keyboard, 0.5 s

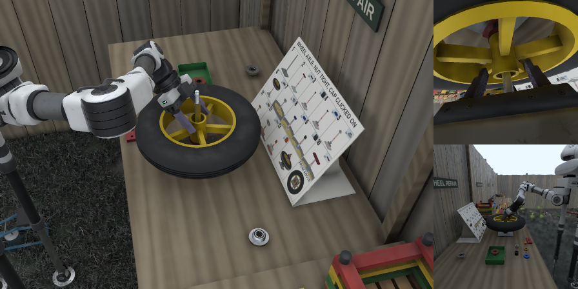R -48 873 952, 58 76 -29, 45 0 89, 72. Base. Camera 1823, 0 71 70, 100 -1 0

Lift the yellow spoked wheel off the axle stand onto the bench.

> x35
